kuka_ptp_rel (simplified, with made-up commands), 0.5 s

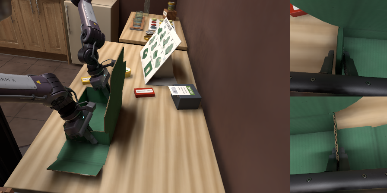R joints 61 36 -108 96 -30 -49 128, 481 -117 23, 50 1 -86, 1 -100 0, 2. L joints 54 40 -91 99 -45 -49 129, 478 126 49, 43 1 -90, 2 -100 0, 20. Torso joints 861. Base. Camera 664 -584 608, -3 80 -60, 99 12 11

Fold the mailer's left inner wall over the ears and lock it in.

R: PTP_REL {A1 0.05, A2 0.10, A3 0.06, A4 0.24, A5 -0.14, A6 -0.13, A7 0.08}
R: GRIP(0.0)
L: PTP_REL {A1 0.51, A2 -3.14, A3 -2.46, A4 -3.47, A5 -0.92, A6 -1.85, A7 0.89}
L: GRIP(20.0)
